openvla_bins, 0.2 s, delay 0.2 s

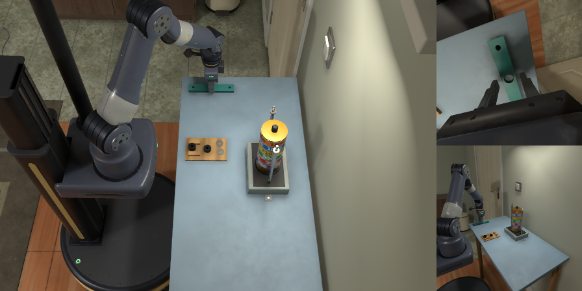R -25 -226 1634, -1 54 84, 0 -84 54, 48. Base. Camera 1284, 1 -54 -84

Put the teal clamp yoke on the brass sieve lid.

127 129 129 128 128 128 111 128 128 128
